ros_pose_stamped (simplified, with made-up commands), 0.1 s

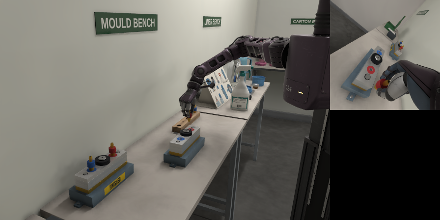R 361 -386 144, 0 0 -100, 75 66 0, 19, tips 13 23 104, 20 54 105, 5 54 105, -9 35 47, -18 35 43. Base. Camera 703 755 559, -19 -93 -32, -98 19 0
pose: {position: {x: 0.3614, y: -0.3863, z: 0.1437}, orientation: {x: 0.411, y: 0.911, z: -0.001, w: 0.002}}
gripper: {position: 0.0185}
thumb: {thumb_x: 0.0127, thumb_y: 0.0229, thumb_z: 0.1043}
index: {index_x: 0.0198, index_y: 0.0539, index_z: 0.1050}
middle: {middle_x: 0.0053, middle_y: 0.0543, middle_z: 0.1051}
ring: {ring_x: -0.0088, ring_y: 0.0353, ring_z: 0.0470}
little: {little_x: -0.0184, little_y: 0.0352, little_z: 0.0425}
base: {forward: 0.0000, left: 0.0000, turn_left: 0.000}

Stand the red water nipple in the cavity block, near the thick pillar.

pose: {position: {x: 0.3650, y: -0.3638, z: 0.1488}, orientation: {x: 0.328, y: 0.945, z: 0.000, w: 0.002}}
gripper: {position: 0.0039}
thumb: {thumb_x: 0.0137, thumb_y: 0.0341, thumb_z: 0.1015}
index: {index_x: 0.0188, index_y: 0.0480, index_z: 0.1037}
middle: {middle_x: 0.0052, middle_y: 0.0486, middle_z: 0.1031}
ring: {ring_x: -0.0089, ring_y: 0.0354, ring_z: 0.0470}
little: {little_x: -0.0180, little_y: 0.0352, little_z: 0.0424}
base: {forward: 0.0001, left: 0.0000, turn_left: 0.000}
